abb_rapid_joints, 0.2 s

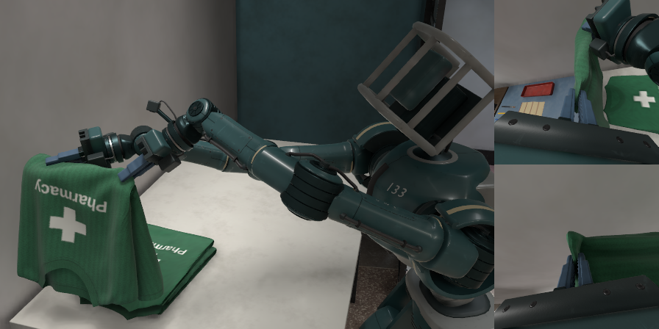R joints 87 0 -28 26 32 -28 78, 845 -120 1194, 96 23 -14, -9 -20 -97, 7. L joints 116 0 -97 58 -111 70 -158, 669 -32 1199, 81 0 -59, -39 -76 -53, 8. Torso joints 363. Base. Camera 497 948 1658, -7 -91 -41, -100 8 -1
T_ROB_R: MoveAbsJ [86.7,0.3,-28.4,26.3,32.1,-27.6,78.1], vmax, fine, tool0;
T_ROB_R: g_MoveTo 7.4;
T_ROB_L: MoveAbsJ [116.0,0.1,-97.1,58.1,-111.0,70.2,-157.5], vmax, fine, tool0;
T_ROB_L: g_MoveTo 8.4;
Set_torso [363.2];
Set_base [0.0,0.0,0.0];

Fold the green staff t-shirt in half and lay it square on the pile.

T_ROB_R: MoveAbsJ [86.9,0.3,-28.2,25.4,32.1,-27.0,78.2], vmax, fine, tool0;
T_ROB_R: g_MoveTo 5.5;
T_ROB_L: MoveAbsJ [115.9,-0.5,-97.0,57.2,-111.0,70.1,-157.7], vmax, fine, tool0;
T_ROB_L: g_MoveTo 8.1;
Set_base [0.0,-0.1,0.0];
